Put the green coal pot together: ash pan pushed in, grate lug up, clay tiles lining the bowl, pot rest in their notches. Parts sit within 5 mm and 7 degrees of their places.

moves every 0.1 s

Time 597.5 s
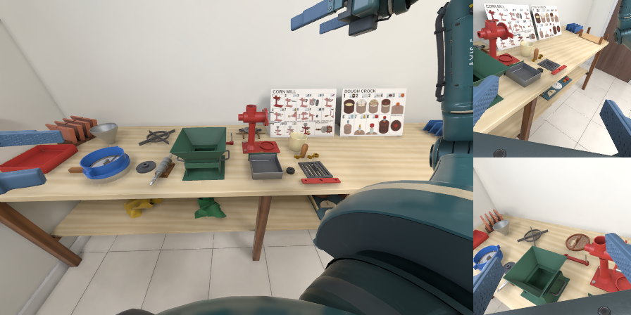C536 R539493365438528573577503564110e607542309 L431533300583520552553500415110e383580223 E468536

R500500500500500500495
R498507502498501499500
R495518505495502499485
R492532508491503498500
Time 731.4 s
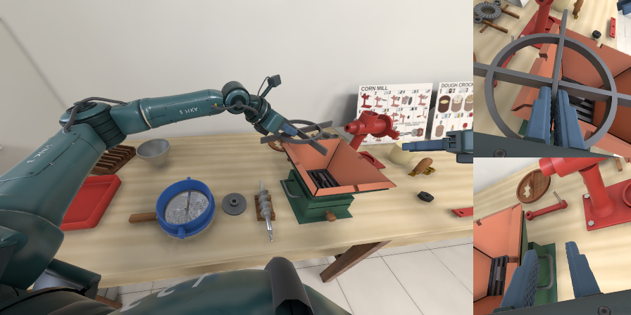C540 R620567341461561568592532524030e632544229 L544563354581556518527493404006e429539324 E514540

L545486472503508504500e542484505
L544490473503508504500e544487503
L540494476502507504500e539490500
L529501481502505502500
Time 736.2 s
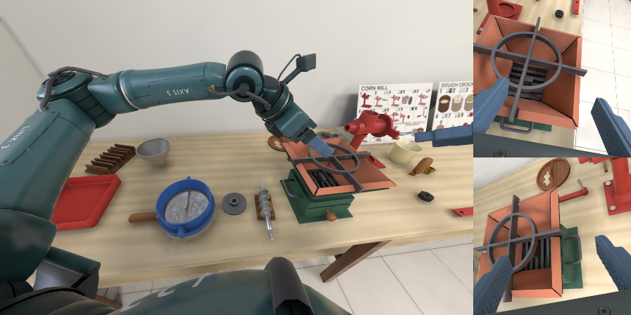C540 R610552327458564564591533526090e633540221 L546551325577563508511500401090e428526323 E514540

done
